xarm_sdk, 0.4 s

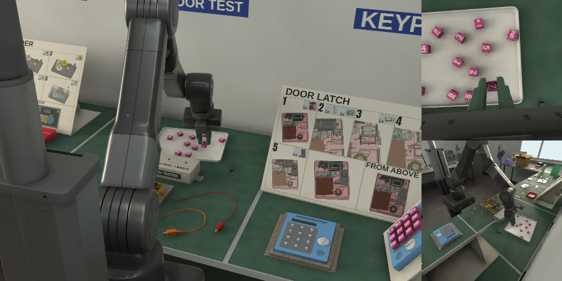R 696 27 833, 35 4 -94, 13 -99 0, 16. Base. Camera -589 -344 1562, 85 23 -48, 27 -96 1
arm.set_servo_cartesian([696.2, 27.3, 833.5, 179.9, -20.5, 7.4])
arm.set_gripper_position(121)
base.move(0.0, 0.0, 0.0)

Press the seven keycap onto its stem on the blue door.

arm.set_servo_cartesian([695.3, 26.8, 835.7, 179.9, -20.4, 7.3])
arm.set_gripper_position(0)
